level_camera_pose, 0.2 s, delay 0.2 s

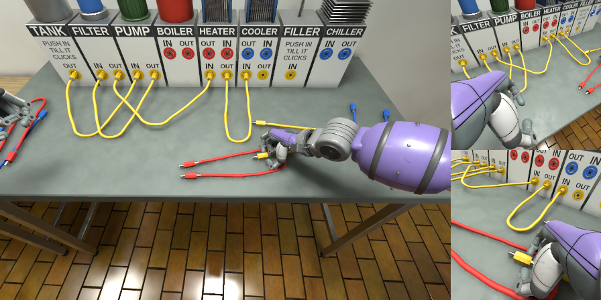R 113 503 364, -38 92 -10, -27 -1 96, 12, tips 17 27 107, 18 65 107, 6 43 74, -10 40 66. L -402 310 282, 41 87 -26, -18 -21 -96, 16, tips 17 -25 106, 17 -69 108, 6 -43 74, -10 -40 66. Base. Head 0 52. Camera 501, 0 79 62, 100 0 0
R528626341462592490473499596012t500500500i500500500m500500500r500500500 L399577321541587474482479404016t500500500i500500500m500500500r500500500 B500500500 E500500

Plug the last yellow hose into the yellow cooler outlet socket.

R529627341462592489473500596006t500507499i499502502m500500501r500501500 L399578321 E501500
